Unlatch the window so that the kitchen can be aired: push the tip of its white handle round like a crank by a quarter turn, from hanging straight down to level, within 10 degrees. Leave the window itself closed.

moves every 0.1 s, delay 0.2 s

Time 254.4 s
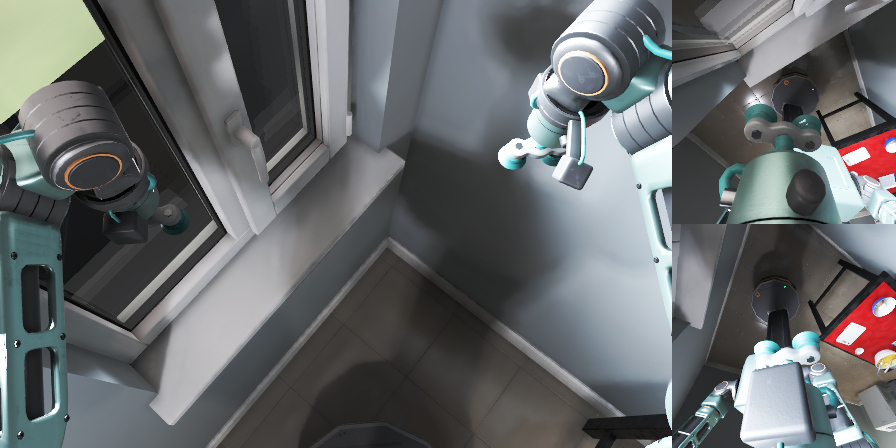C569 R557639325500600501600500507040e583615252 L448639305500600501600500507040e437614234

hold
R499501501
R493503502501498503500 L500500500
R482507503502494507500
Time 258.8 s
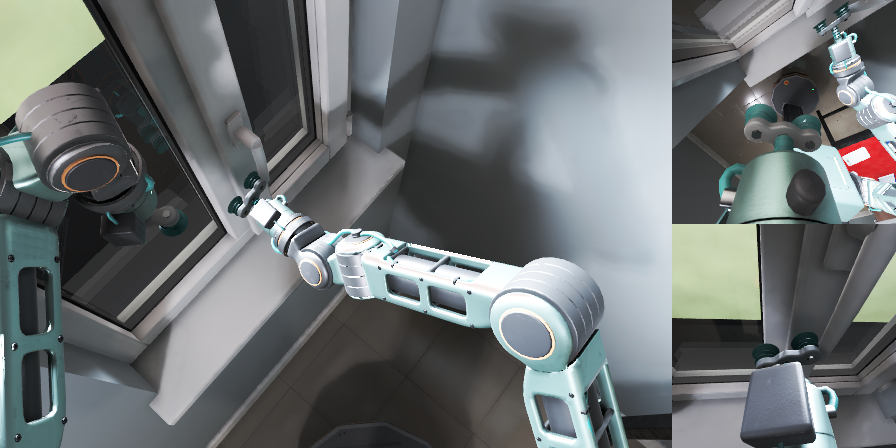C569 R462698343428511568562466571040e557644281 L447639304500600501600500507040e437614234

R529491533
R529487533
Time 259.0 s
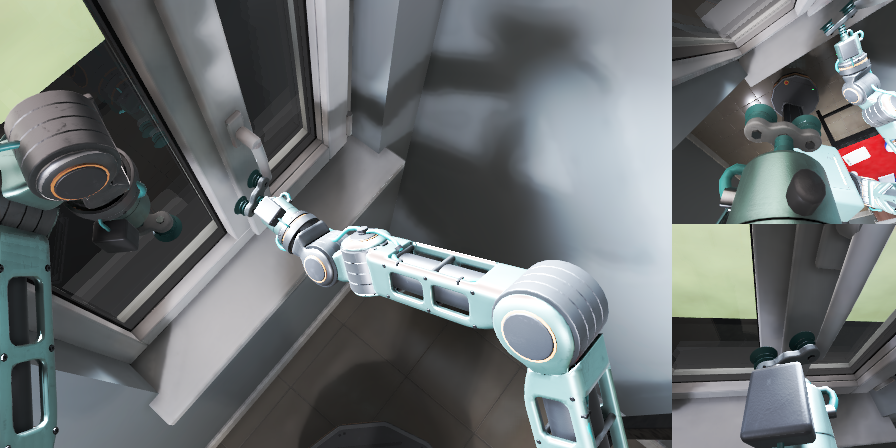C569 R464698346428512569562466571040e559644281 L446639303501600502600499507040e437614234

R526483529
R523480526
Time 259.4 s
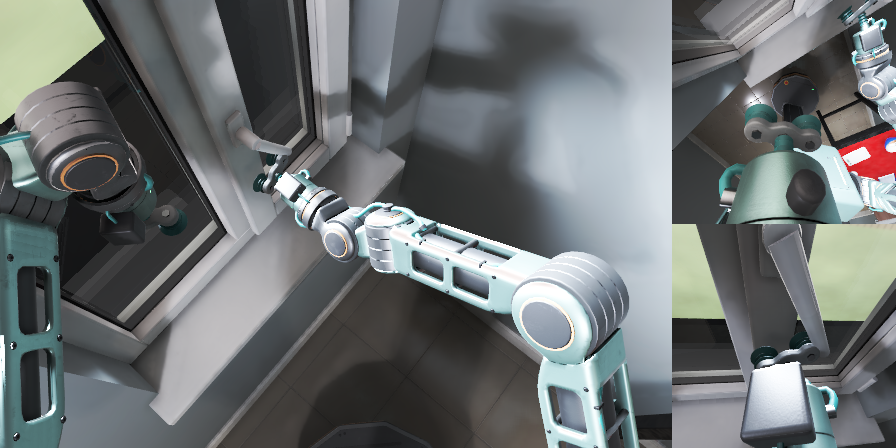C569 R472694354429512569563466570040e564643282 L447639305500600501600500507040e437614235

R518470521
R516467518
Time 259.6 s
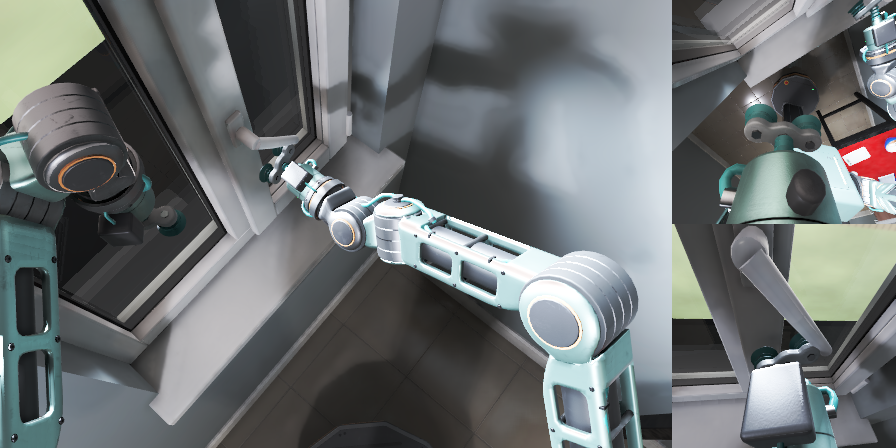C569 R474691358428512569563467571040e566642282 L447639305500600501600500507040e437614234

R513466516502500500500
R509465514e509492496
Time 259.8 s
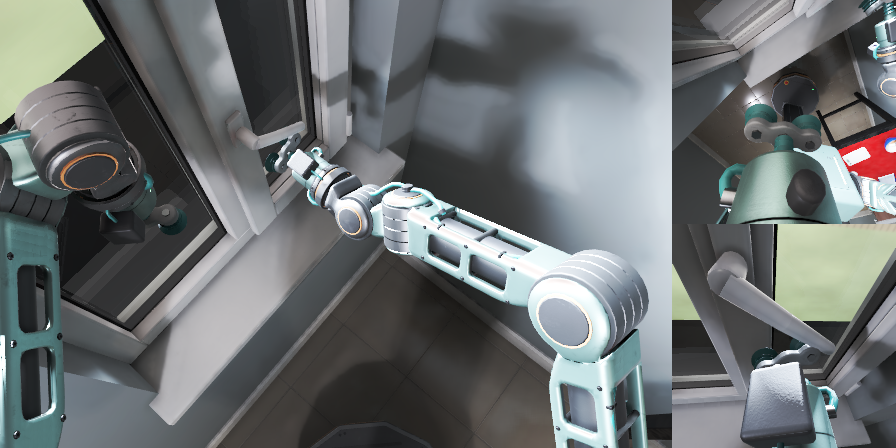C569 R477687360429512569563467571040e568641281 L447639305500600501600500507040e437614234

R506465511
R505466508 L503499500
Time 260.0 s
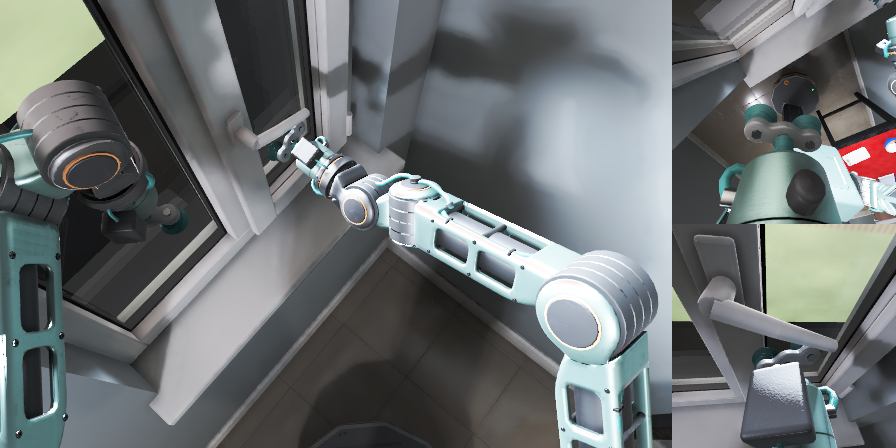C569 R478682363429511569563467570040e569640281 L447639305500600501600500507040e437614234

R503468505 L503499498
R501471503
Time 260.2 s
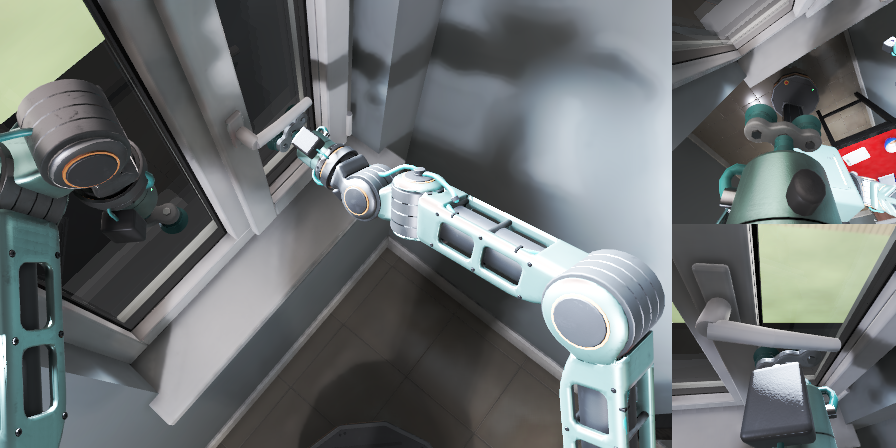C569 R478678364429511569563468570040e570639280 L447639306500600501600500507040e437614234

R502477502 L502499498
R502482501
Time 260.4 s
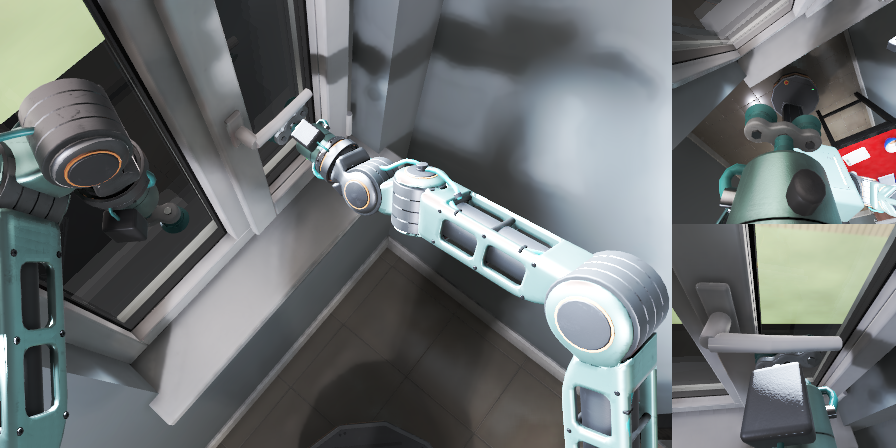C569 R478675364429511569564468570040e570638279 L448639306500600501600500507040e438614234

hold
hold
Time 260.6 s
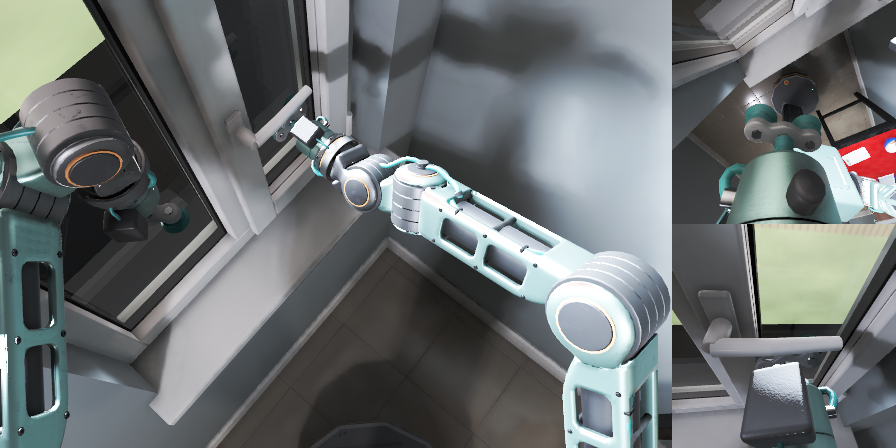C569 R478674364429511569563468570040e570638279 L448639306500600501600500507040e438614234

R501493501
R500503502
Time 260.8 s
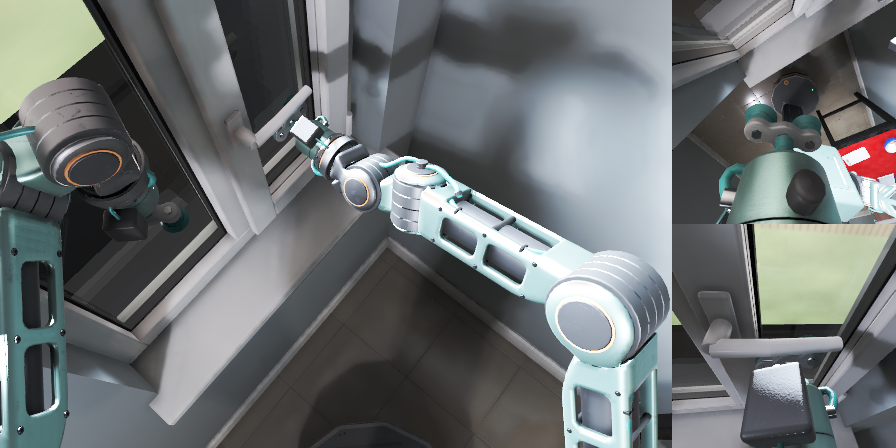C569 R478674365429511569564468570040e570638279 L448639306500600501600500507040e438614234

R502513500
R506519496
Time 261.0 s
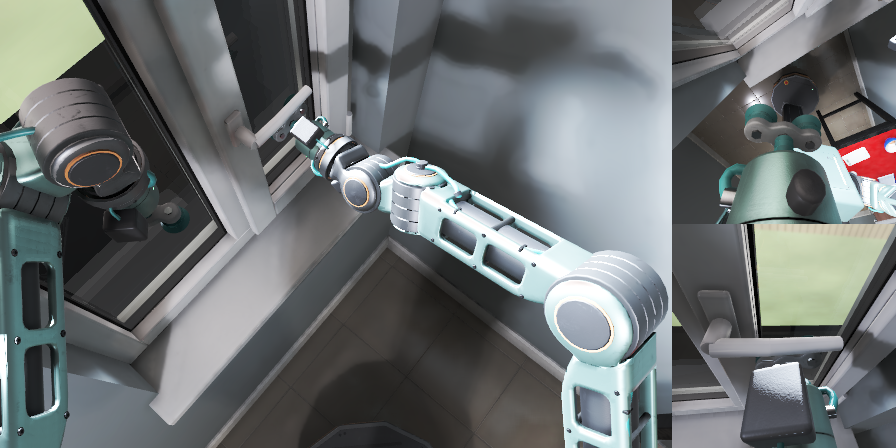C569 R478675365429509570564467570040e569639280 L448639305500600501600500507040e438614234

R515514486
R525501477
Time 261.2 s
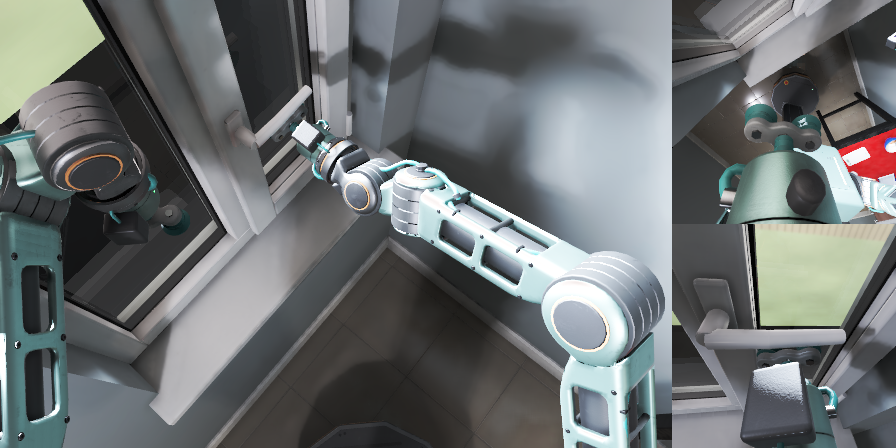C569 R479679364429510569563466570040e569639281 L448639305500600501600500507040e438614234

R532490469
R534483465e535476478
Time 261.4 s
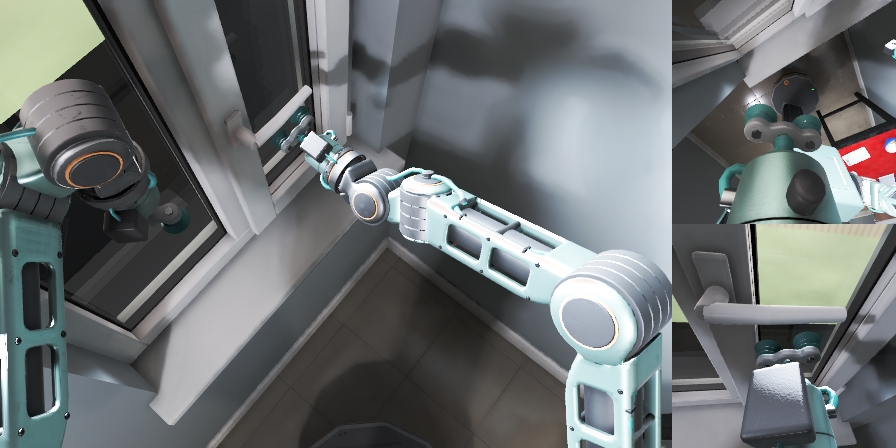C569 R482681361429510569563466570040e571638280 L448639306500600501600500507040e438614234

R532481468e534478477
R527482474
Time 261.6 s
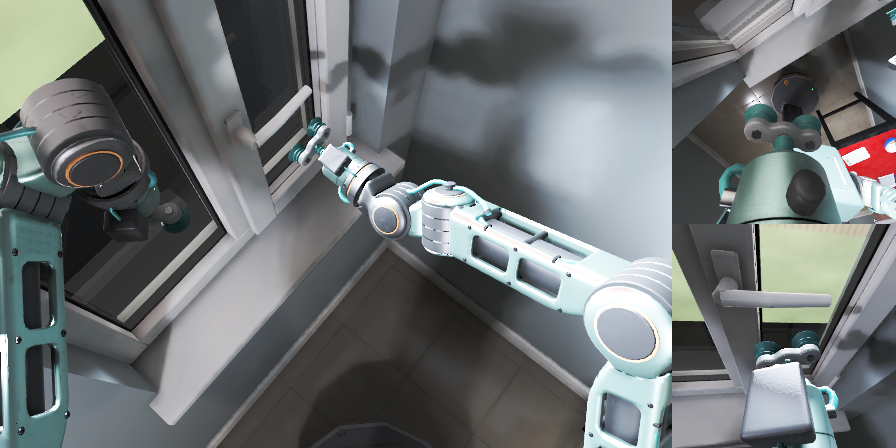C569 R491677352429510569563466570040e581630274 L448639305500600501600500507040e438614234

R519485482
R512489489
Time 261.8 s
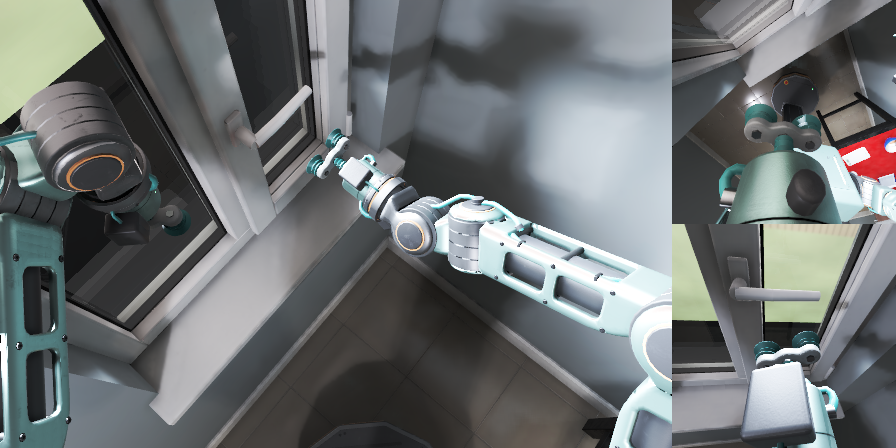C569 R498673346429510569563466570040e588626269 L448639305500600501600500507040e438614234

R506494495
L499500500
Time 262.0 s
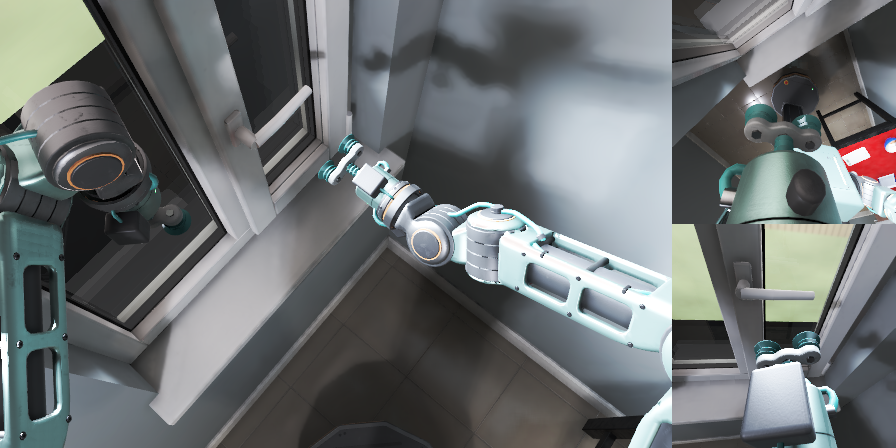C569 R501671343429510569563466570040e591624266 L448639305500600501600500507040e438614234

hold
R500499500
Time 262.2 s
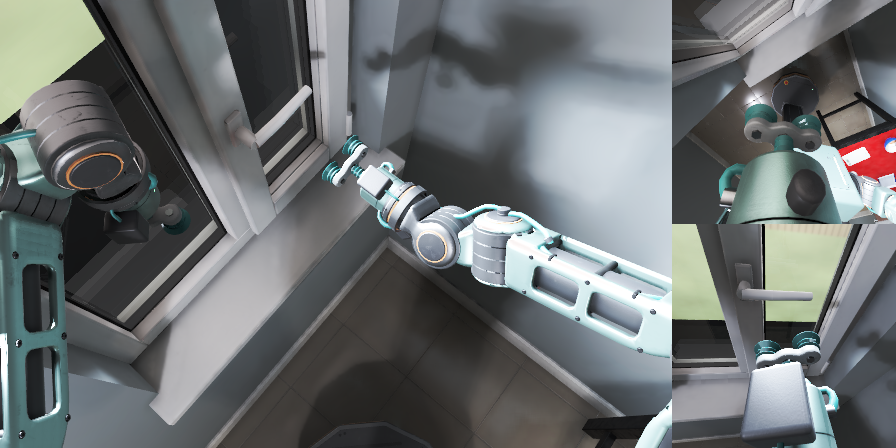C569 R501670343429510569563466570040e591624265 L448639305500600501600500507040e438614234

hold
hold
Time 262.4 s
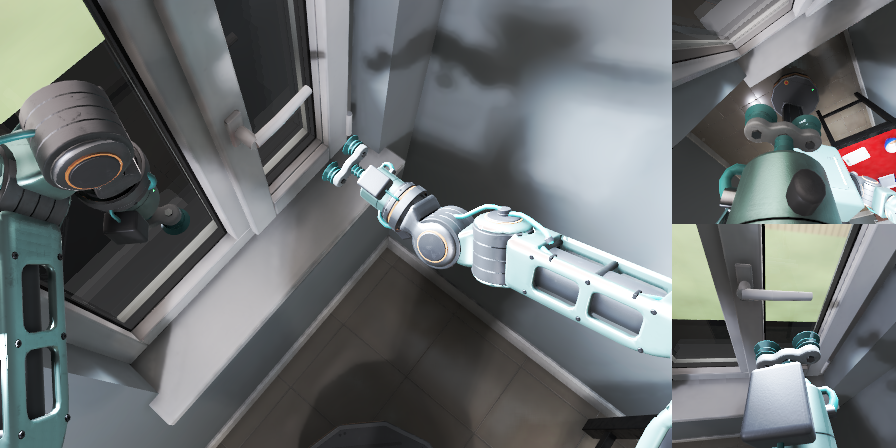C569 R501670343429510569563466570040e591623265 L448639305500600501600500507040e438614234

hold
hold
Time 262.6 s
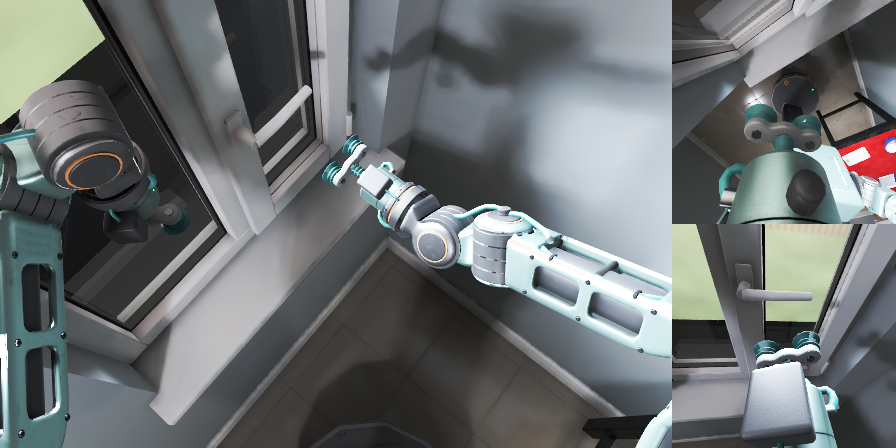C569 R501670343429511569563466570040e592623265 L448639305500600501600500507040e438614234

hold
hold
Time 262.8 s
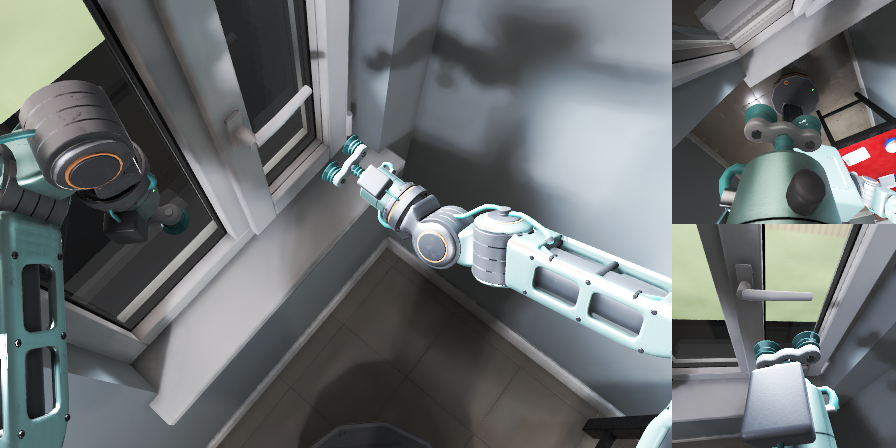C569 R501670343429510569563466570040e592623265 L448639305500600501600500507040e438614234

hold
hold
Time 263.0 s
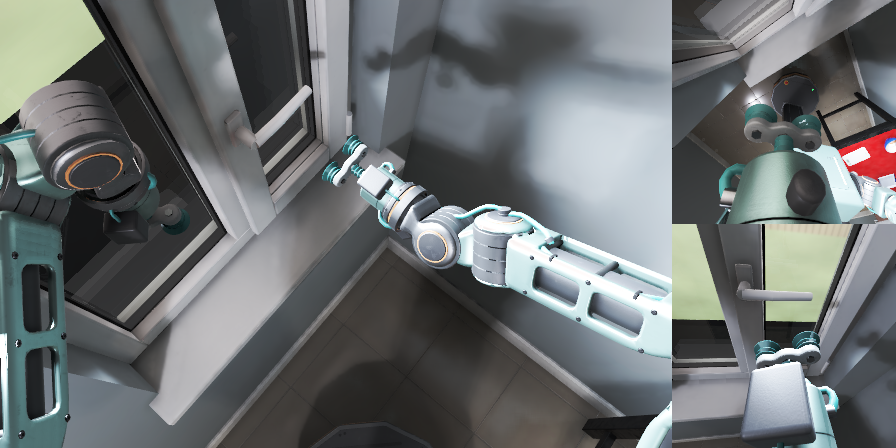C569 R501670343429510569563466570040e592623265 L448639305500600501600500507040e438614234

done
